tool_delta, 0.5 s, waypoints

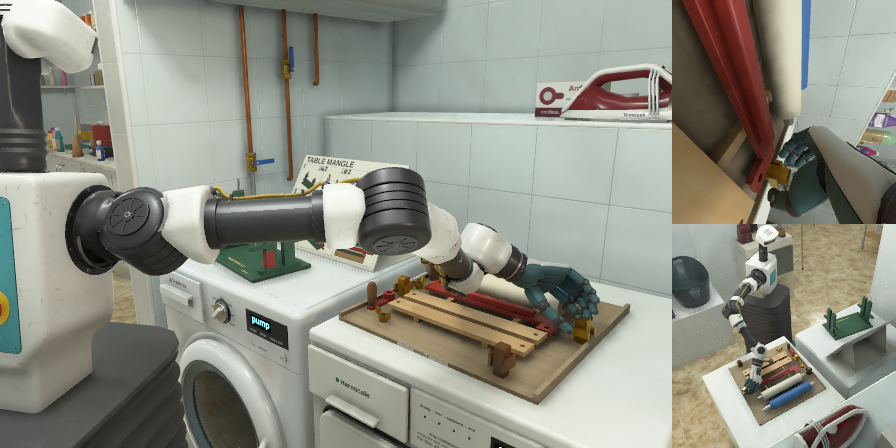R 425 412 820, 49 64 -59, 77 0 64, 44, tips 15 17 124, 21 76 125, 4 76 125, -12 77 122, -28 79 110. Base. Camera 1306, -1 26 97, 100 2 0

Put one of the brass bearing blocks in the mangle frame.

R503500505500500500500t500500500i500500501m500500500r500500500l500500500 B500500500
